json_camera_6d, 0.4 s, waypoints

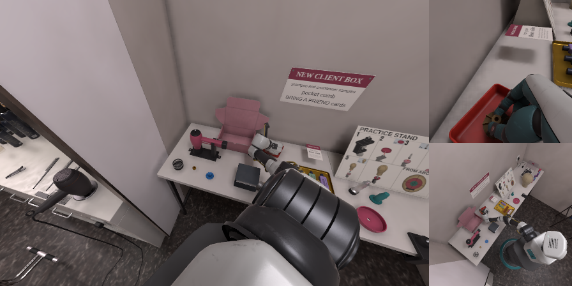R 387 25 945, 18 13 97, 95 23 -21, 2, tips 17 34 125, 16 59 126, 7 44 68, -10 41 61, -22 40 55. Base. Head -45 47. Camera 738, 0 -68 -73
{"arm": {"position": [0.387, 0.025, 0.945], "rotation": [0.251, -0.964, 0.084, 0.950, 0.229, -0.210], "gripper": 0.002, "thumb": [0.017, 0.034, 0.125], "index": [0.016, 0.059, 0.126], "middle": [0.007, 0.044, 0.068], "ring": [-0.010, 0.041, 0.061], "little": [-0.022, 0.040, 0.055]}, "base": [0.000, 0.000, 0.000], "head": [-0.788, 0.817]}

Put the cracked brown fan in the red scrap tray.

{"arm": {"position": [0.386, 0.028, 0.946], "rotation": [0.251, -0.964, 0.083, 0.950, 0.230, -0.210], "gripper": 0.000, "thumb": [0.017, 0.034, 0.125], "index": [0.016, 0.059, 0.126], "middle": [0.007, 0.044, 0.068], "ring": [-0.010, 0.041, 0.060], "little": [-0.021, 0.040, 0.055]}, "base": [0.000, 0.000, 0.000], "head": [-0.785, 0.814]}
